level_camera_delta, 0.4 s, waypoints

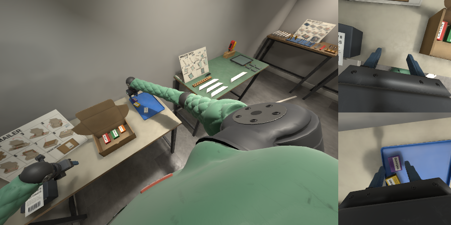R -342 779 804, -18 97 19, 72 0 70, 54. L -564 698 146, -22 93 30, 80 0 60, 70. Base. Camera 844, 0 79 62, 100 -1 0

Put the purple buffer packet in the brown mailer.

R496536499500498500500 L500500500 B500500500
